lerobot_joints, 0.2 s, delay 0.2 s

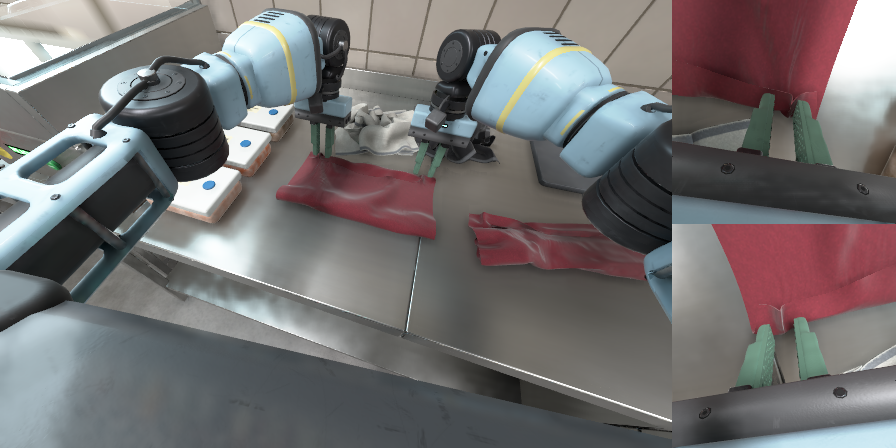R joints 120 5 -93 40 100 -96 44, 637 -94 25, -17 4 -98, 15 99 1, 21. L joints 120 3 -94 29 -83 98 -164, 656 142 24, -18 2 -98, 16 99 -1, 20. Torso joints 381. Base. Head 12 54. Camera 195 15 393, 57 12 -81, 20 -98 0
{"right_j1.pos": 119.7, "right_j2.pos": 5.4, "right_j3.pos": -92.6, "right_j4.pos": 40.3, "right_j5.pos": 99.9, "right_j6.pos": -95.6, "right_j7.pos": 43.6, "right_grip.pos": 19, "left_j1.pos": 119.7, "left_j2.pos": 3.4, "left_j3.pos": -94.3, "left_j4.pos": 28.8, "left_j5.pos": -82.6, "left_j6.pos": 98.4, "left_j7.pos": -163.6, "left_grip.pos": 18, "t1.pos": 380.7, "forward.pos": 0.0, "left.pos": 0.0, "turn_left.pos": 0.0, "pan.pos": 11.5, "tilt.pos": 54.4}

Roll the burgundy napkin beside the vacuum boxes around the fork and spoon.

{"right_j1.pos": 120.9, "right_j2.pos": 4.4, "right_j3.pos": -92.1, "right_j4.pos": 38.3, "right_j5.pos": 99.9, "right_j6.pos": -97.3, "right_j7.pos": 42.9, "right_grip.pos": 21, "left_j1.pos": 120.9, "left_j2.pos": 2.1, "left_j3.pos": -94.0, "left_j4.pos": 26.0, "left_j5.pos": -82.5, "left_j6.pos": 99.9, "left_j7.pos": -165.0, "left_grip.pos": 21, "t1.pos": 380.7, "forward.pos": 0.0, "left.pos": 0.0, "turn_left.pos": 0.0, "pan.pos": 11.6, "tilt.pos": 54.4}
